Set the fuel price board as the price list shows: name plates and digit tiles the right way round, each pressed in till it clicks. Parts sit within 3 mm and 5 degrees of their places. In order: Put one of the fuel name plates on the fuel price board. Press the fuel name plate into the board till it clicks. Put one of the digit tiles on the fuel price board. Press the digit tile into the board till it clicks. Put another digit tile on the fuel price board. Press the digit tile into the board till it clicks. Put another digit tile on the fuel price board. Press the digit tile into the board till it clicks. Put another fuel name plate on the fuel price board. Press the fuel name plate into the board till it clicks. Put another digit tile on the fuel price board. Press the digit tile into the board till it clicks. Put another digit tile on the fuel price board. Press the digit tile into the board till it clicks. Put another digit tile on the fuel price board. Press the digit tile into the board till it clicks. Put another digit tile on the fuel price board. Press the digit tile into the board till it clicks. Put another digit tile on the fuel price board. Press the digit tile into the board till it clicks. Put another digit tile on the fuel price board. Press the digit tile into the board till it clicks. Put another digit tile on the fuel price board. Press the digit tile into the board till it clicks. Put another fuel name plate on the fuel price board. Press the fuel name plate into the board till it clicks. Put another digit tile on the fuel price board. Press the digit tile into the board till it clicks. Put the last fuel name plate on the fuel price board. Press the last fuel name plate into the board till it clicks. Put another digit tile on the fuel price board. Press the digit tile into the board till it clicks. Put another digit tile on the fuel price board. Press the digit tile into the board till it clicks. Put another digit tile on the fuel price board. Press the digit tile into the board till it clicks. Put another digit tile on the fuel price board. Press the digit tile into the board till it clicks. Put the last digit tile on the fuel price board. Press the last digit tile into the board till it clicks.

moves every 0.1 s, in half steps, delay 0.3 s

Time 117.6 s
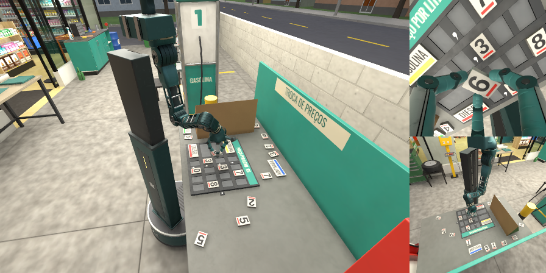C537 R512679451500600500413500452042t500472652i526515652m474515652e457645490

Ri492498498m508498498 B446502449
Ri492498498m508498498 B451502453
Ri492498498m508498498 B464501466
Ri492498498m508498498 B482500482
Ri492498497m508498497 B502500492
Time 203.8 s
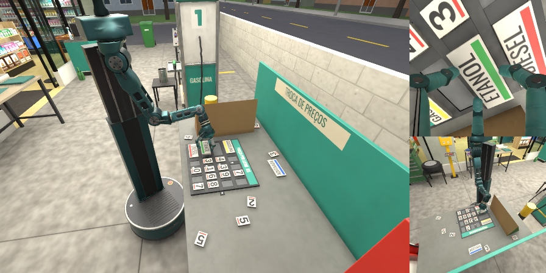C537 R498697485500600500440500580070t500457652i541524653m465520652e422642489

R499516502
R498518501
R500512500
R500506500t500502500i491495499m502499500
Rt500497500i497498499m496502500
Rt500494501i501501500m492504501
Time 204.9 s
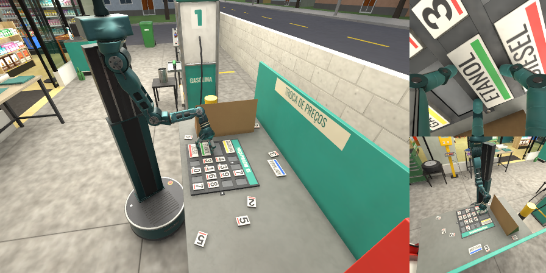C537 R498700485500600500440500580080t500452653i543525653m459524652e422642489

R500486500
R498476499t500503500i498499500m502499500
R496480499t500508500i493496500m507496500
R492492498t500512500i490494500m510494500
R490500497t500512500i490494500m510494500
R490500497t500513500i489494500m510494500
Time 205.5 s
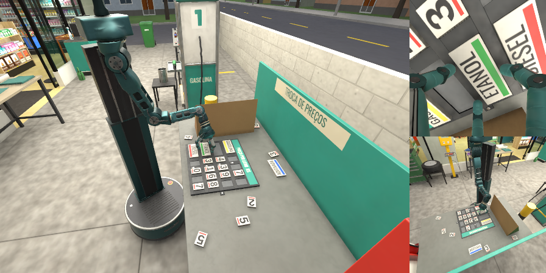C537 R498697485500600500440500580083t500450653i543525653m457525652e422642489

Rt500503499i497498499m502499499
R498500499t500506498i493496498m507496498
R500502500t500503500i496498500m504498500
Rm503498501
R500502500t500499501i500500501m499500501
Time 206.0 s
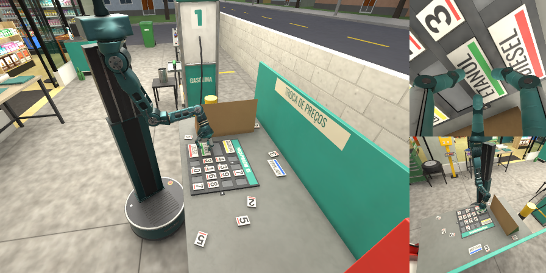C537 R496696484500600500440500580051t500467653i530517653m470517652e420642488

R500502500t500504499i495497499m505497499
R500508500t500501500i499500500m501499500
R500514500
R500524500
R500534500t500498501
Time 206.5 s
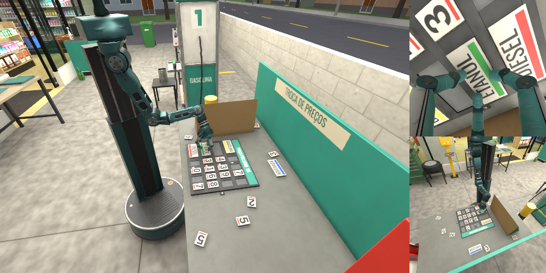C537 R496697484500600500440500580043t500470652i525515652m474515652e420642488

R500536500
Ri502501502
Rm498501502
Rt500497501
R500530500t500493501i506503502m494503502
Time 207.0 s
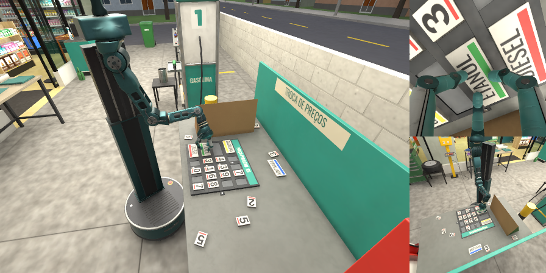C537 R496698484502600499440501580040t500472652i525514651m475514651e421642488

R500506500501498502500t500487501i511506502m489506502
R498482501t500485501i512507503m488507502
R478472512502500501500t500487501i512507503m488507502
R451472527502502499500t500499500i503502500m497502500
R418482541502504499500t500504500i498499499m502499500
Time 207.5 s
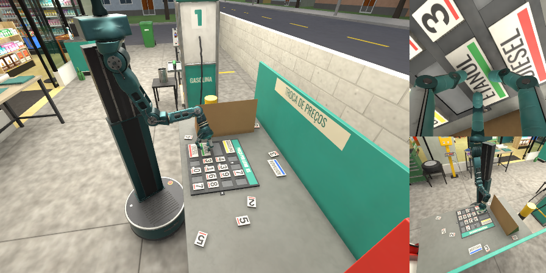C537 R496698484501600500439500580045t500468652i526515651m474515651e420642488

R403484549503504497500t500505500i496498499
R405492554503502497500m503498499
R420498554505502497500
R439502553504504501500
R454504558503506503500
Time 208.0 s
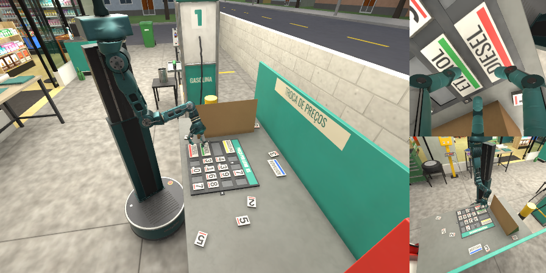C537 R482693492502600501441500581062t500461653i534520653m466520653e408645488

R468504568499508504500
R475506572496510505500
R485506566496512505500
R491506554499510504500
R496504536499506502500
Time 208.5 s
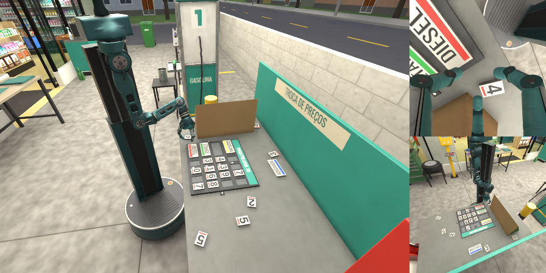C537 R467693507503600503444499583059t500462653i533519653m468519652e399646487

R498502522499504502500
R497500510
hold
R500500500
hold
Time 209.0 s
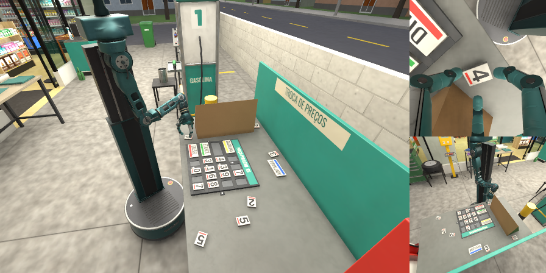C537 R464694519500600500450500587059t500462653i533519653m468519652e405645492

R500504500
R498524499500498500500
R496542499
R496544499
R500532500
R500518500
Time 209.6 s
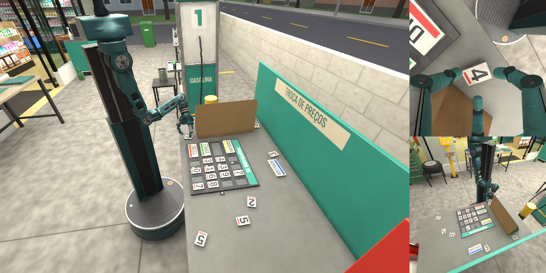C537 R464696519500600500450500587059t500462653i533519653m468519652e405645493

hold
hold
Rt500503500i497498500m502499501
Rt500509500i492495500m507496501
Rt500505500i495497500m509495500
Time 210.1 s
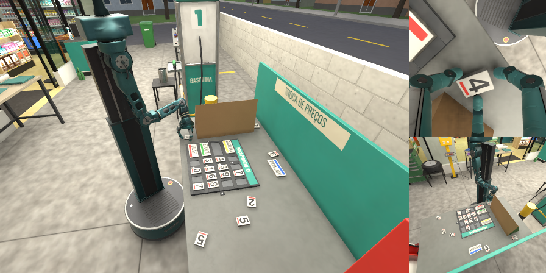C537 R464703519500600500450500587059t500462653i533519653m468519652e404645492

Rt500505500i495497500m505497500
Rt500502499i497498499m502499499
Rt500506498i493496497m506497497
R500498500t500507498i493496497m507496497
R500490500t500506498
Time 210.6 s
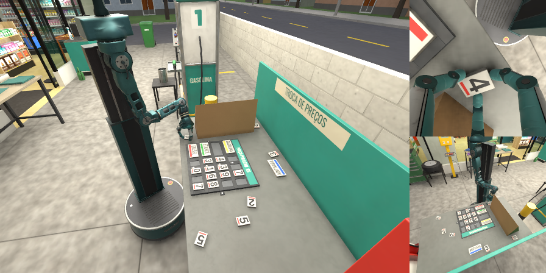C537 R464703519500600500450500587046t500468653i527516653m473516653e404645492

R500478500
R500466500m507495498
R500460500t500504499
R500472500
hold
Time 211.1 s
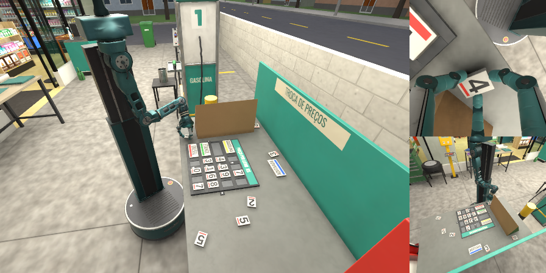C537 R464700519500600500450500587043t500471652i525515652m473515652e404645492

hold
hold
R502496494505508497500
R501492488509518492500
R502488480514528487500
R503486476519536485500m507495497
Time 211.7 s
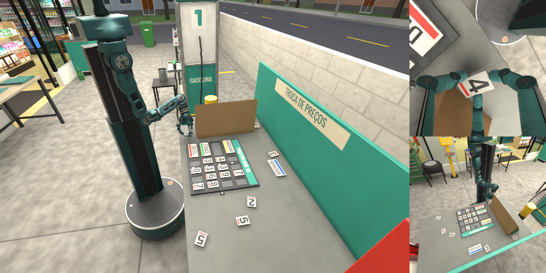C537 R464695519500600500450500587043t500471652i525515652m473515653e405645492

R504486472521542483500i495498499m507495497
R504488472521544483500i495498499m507495497
R504490472521546483500i494498499
R506492473523550484500i494497498
R508496471528558483500i494497498
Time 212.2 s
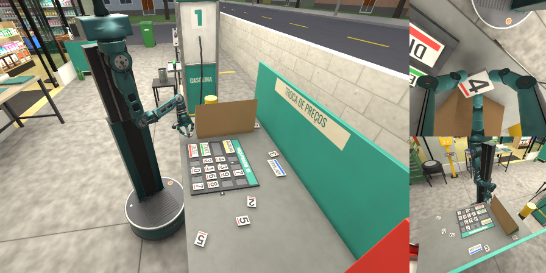C537 R465692515512598512473492596042t500471652i525515652m474515652e400646488

R511498468530568482500i494497498
R514500465532576482500i495498499m506496498
R516500465534580483500i496499499
R518498468534582485500i497499499m505496498
R517496470534582489500i497499499m505496498
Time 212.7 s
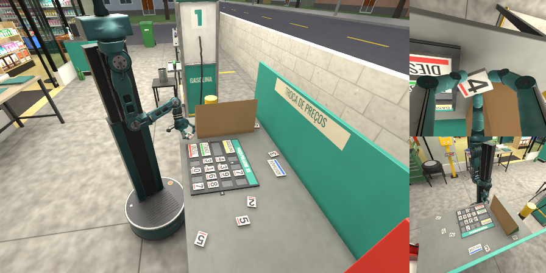C537 R467691508536591522518470594040t500472652i524514652m475515652e392646483

R515496469535582493500
R515496471535582493500
R515496471537584496500i497499499m504496499
R512494472535584500500i497499499m504496499
R512496472536582504500i497499499m504496499
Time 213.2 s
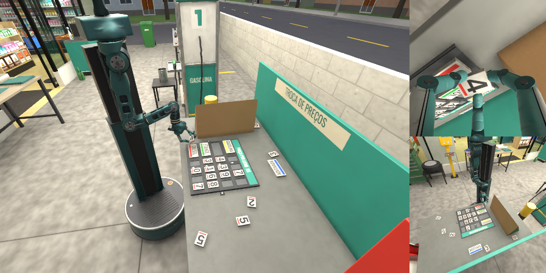C537 R472690499559580512567443548039t500472652i524514652m475514651e388646482

R512496472536582506500t500503499i497499499m504496498
R512498472535582510500i497499499m504496498
R512500472534582514500i497499499m504496498
R510502472534580518500i498499499m504495498
R508504471536580521500m505495498
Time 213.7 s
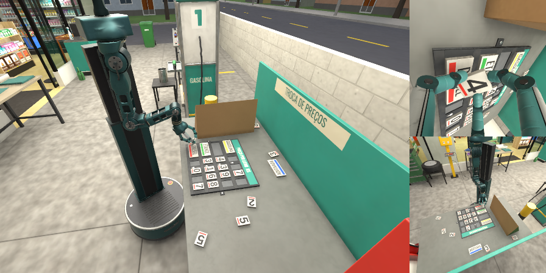C537 R475689491560579492575440473039t500472652i523514652m476514652e390646484

R506506471535578523500m505495498
R507506469534578526500m505495498
R506506466533578528500t500505498m505495498
R504506466532578528500i499500500m505494498
R501506469528570525500m505494498
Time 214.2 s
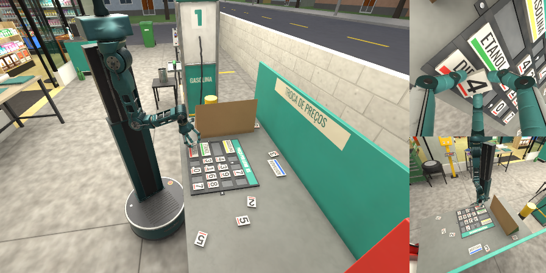C537 R477690484536592482541467415041t500471652i523513651m474515652e399646484

R501504473523558521500m505494498
R499502481516542517500m505494498
R499500487511528512500m505494498
R500500494505514505500m505493498
Rm505493498
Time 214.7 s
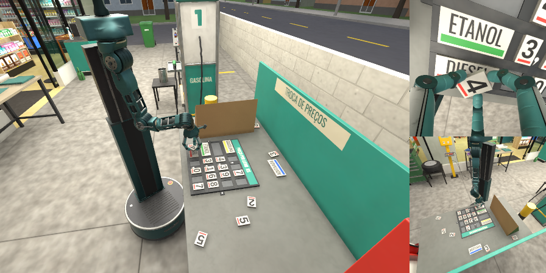C537 R477691476506600495484496401042t500470652i523513652m474515652e409645480

Rm505493498
Rm505493498
Rm505493498
Rm505493498 B505500499
Rm505493498 B515500498
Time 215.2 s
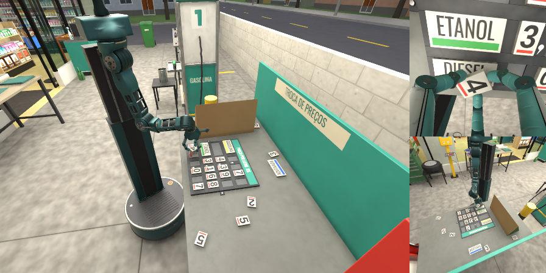C537 R477692475500600500472500404042t500470652i523513652m474515652e410645479

Rm505493498 B526500496
R505502495502500501500i500501500m505493498 B537500494
R506502493m505493498 B546500492
Rm505493498 B555500491
Rt500505499i496498499m506494498 B561499490
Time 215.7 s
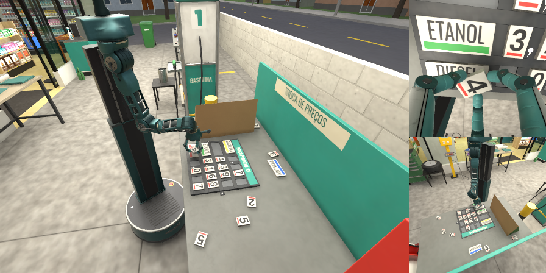C537 R481691469500600499471499404042t500470652i523513652m474515652e413645475

Rm506494498 B567499489
Ri498499499m505493497 B570499490
Rt500506498m506493497 B572499491
Rm505493498 B572499489
Rt500505498m505494498 B570499490
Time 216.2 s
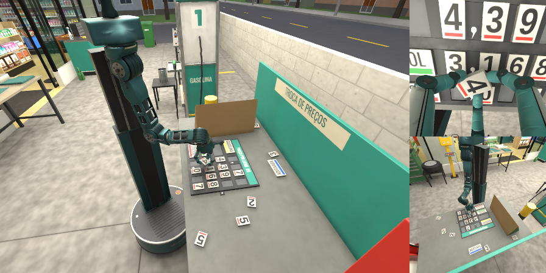C537 R498691442500600500468500405041t500470652i523513651m474515652e430645451

Rm505494498 B566499490
Rm505493498 B560500491
Rm506493498 B553500492
Rt500506499m505493498 B545500493
Rm505493498 B535500494
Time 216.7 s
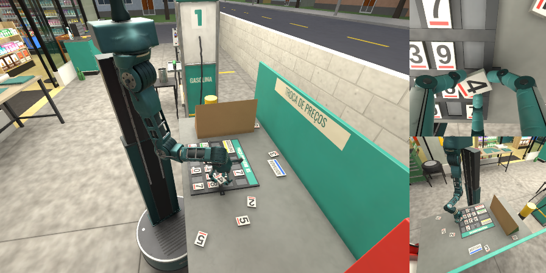C537 R518692409500600500464500407042t500470652i523513651m474515652e450645421

Rm505493498 B525500496
Rt500505498m505494498 B514500498
Rm505494498 B505500501
Rm505493498 B501500508
Rm505493498 B503500517
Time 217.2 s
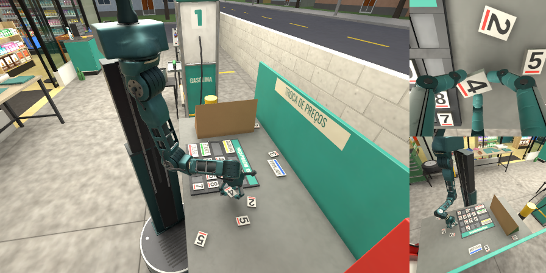C537 R528692391500600500463500407041t500470652i523513651m474515652e461645403

Rm505493498 B507500527
Rm505493498 B509500537
R505502497m505493498 B511500545
Rm505493498 B513501553
Rm505493498 B516501560
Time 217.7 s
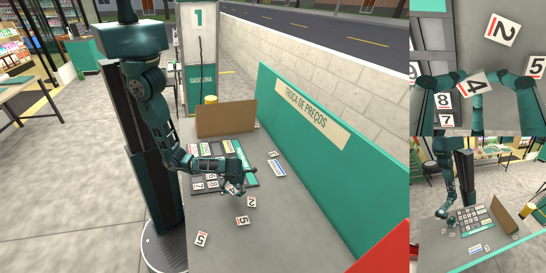C537 R530691395500600500468500405042t500470652i523513651m474515652e463645402

Rm505493498 B517501567
Rm505493498 B518501572
Rm505493498 B519501578
R500500500m505493498 B521502582
Rm505493498 B522502585
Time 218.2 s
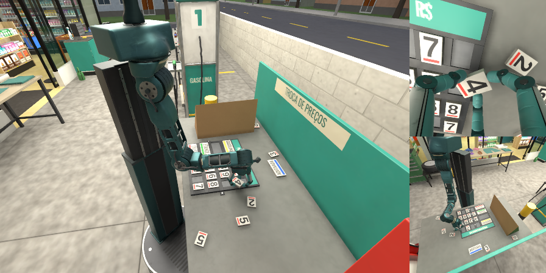C537 R539691409500600500488500401042t500470652i523513651m474515652e472645402

Rm505493498 B522502587
Rm505493498 B522502587
Rm505493498 B522502587
Rm505493498 B522502586
Rm505493498 B521502584
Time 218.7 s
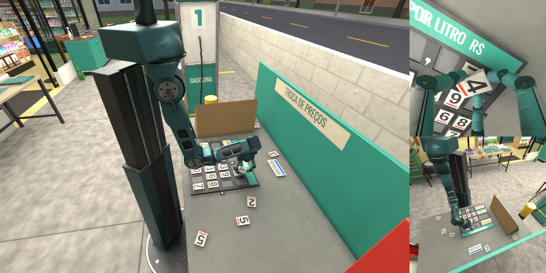C537 R547692432500600500517500402042t500470652i523513651m474515652e484645405

Rm505493498 B520502580
Rm505493498 B519502576
Rm505493498 B518501571
Rm505493498 B517501565
R500500500m505493498 B515501558
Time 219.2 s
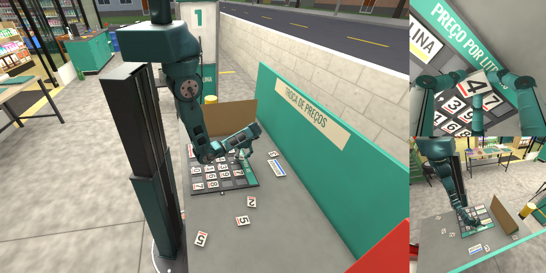C537 R547692456500600500546500411042t500470652i523513651m474515652e495645412

Rm505493498 B513501552
Rm505493498 B511501543
Rm505493498 B509501535
Rm505493498 B506501525
R499500498m505494498 B504500516
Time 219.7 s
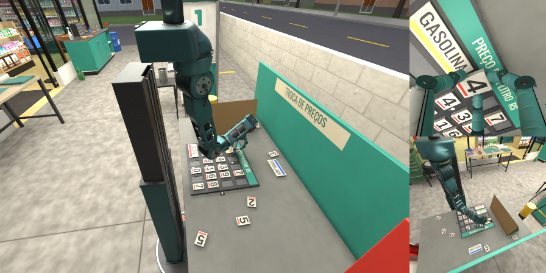C537 R543692473500600500564500423042t500470652i523513651m474515652e502645420

R501500498m505494498
Rm505493498
Rm505493498
Rm505494498
Rm505494498
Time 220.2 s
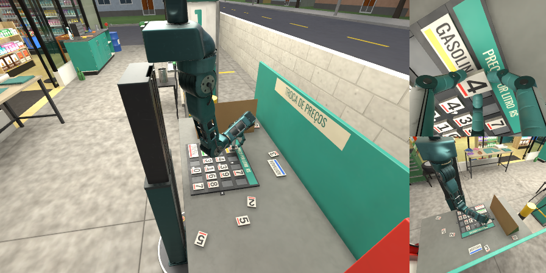C537 R541692478500600500568500427042t500470652i523513651m474515652e504645422

Rm505494498
Rm505493498
Rm505493498
Rm505494498
Rm505494498
Rm505494498
R497500490m505494498
R495502472m505494498
R492508453m505494498
R490516438500498500500m505494498
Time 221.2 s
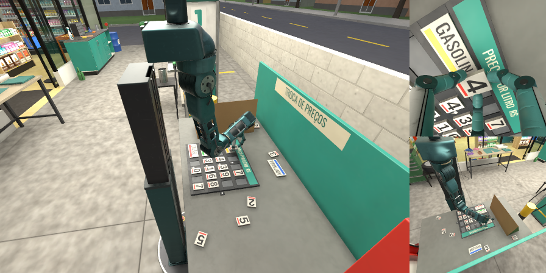C537 R541692478500600500568500427042t500470652i523513651m474515652e504645422

R489522441m505494498
R491520457i499498500m505494498
R496514476m505494498
R499508490i499498499m505494498
Ri499498499m505494498
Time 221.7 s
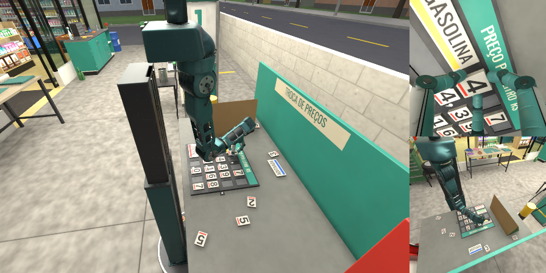C537 R539695467500600501569500428042t500470652i523513651m474515652e498646416

Ri499498499m505494498
Rm505494498
R502500501i499498500m505494498
R504502501m505494498
R506506500i499498499m505494498
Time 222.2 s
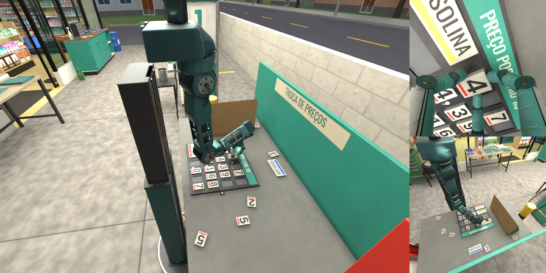C537 R539697463500600500569500428041t500470652i523513651m474515652e496646415

R504512501500498500500i499498499m505494498
R501516502i499498499m505494498
R500514500i499498500m505494498
R499508498t500503499i499499500m503497499
Rt500499500i499500500m501500500
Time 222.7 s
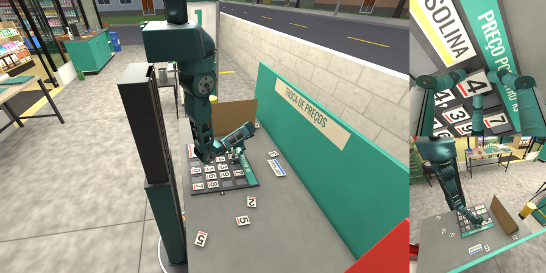C537 R540698464500600500570500428041t500470652i523513651m474515652e497646415

Ri501500500m499500500
Rt500499500i502501500m499501500
Rt500498500i503502500m498501500
Rt500497500m498501500
Rt500498500
